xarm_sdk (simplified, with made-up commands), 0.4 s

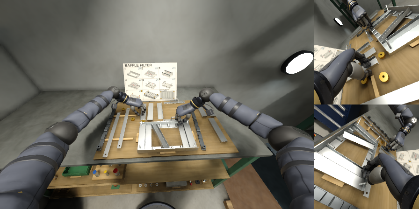R 548 -151 896, 0 0 -100, -5 100 0, 0, tips 15 43 121, 24 49 125, 5 46 123, -10 43 57, -22 42 52. L 640 113 882, 1 -19 -98, -4 98 -19, 12, tips 15 -33 125, 24 -60 126, 6 -60 125, -10 -40 66, -22 -39 60. Base. Camera 132 -1 1400, 76 0 -65, -1 -100 0
right.set_servo_cartesian([548.2, -150.9, 896.2, 179.8, -0.2, -177.4])
right.set_gripper_position(0)
right.move_thumb(15.5, 42.7, 120.7)
right.move_index(24.1, 48.7, 124.6)
right.move_middle(4.9, 45.8, 122.6)
right.move_ring(-10.2, 42.8, 56.5)
right.move_little(-21.9, 41.5, 51.6)
left.set_servo_cartesian([640.2, 112.7, 881.9, -168.9, 0.1, -177.6])
left.set_gripper_position(104)
left.move_thumb(14.9, -33.5, 124.7)
left.move_index(23.8, -60.2, 125.8)
left.move_middle(5.8, -60.4, 125.3)
left.move_ring(-10.0, -40.2, 66.2)
left.move_little(-21.6, -38.6, 59.8)
base.move(0.0, 0.0, 0.0)

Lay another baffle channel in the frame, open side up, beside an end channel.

right.set_servo_cartesian([537.8, -144.5, 903.7, 180.0, -0.1, -177.8])
right.move_thumb(14.6, 35.0, 122.4)
right.move_index(24.4, 49.0, 125.4)
right.move_middle(5.8, 50.3, 124.3)
right.move_ring(-10.1, 41.3, 58.7)
right.move_little(-21.1, 40.9, 52.8)
left.set_servo_cartesian([642.0, 112.8, 880.5, -168.9, -0.1, -177.6])
left.set_gripper_position(109)
left.move_thumb(14.8, -33.5, 124.7)
left.move_middle(5.8, -59.7, 125.3)
left.move_ring(-10.1, -40.2, 65.7)
left.move_little(-21.4, -38.6, 59.8)
base.move(0.2, 0.0, 0.0)
